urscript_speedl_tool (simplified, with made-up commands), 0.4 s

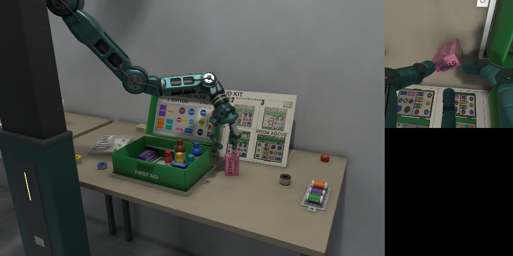R 124 463 1140, 14 99 1, -55 7 83, 43, tips 0 -30 153, 26 15 153, -26 15 153. Base. Camera 1391, -1 33 94, 100 3 0

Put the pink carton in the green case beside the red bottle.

speedl(in_tool([0.010, -0.001, 0.082, 0.01, -0.01, 0.03]), a=5)
rq_move(180)
set_thumb([0.000, 0.000, 0.000])
set_index([0.000, 0.000, 0.000])
set_middle([0.000, 0.000, 0.000])
set_base([0.000, 0.000, 0.000])
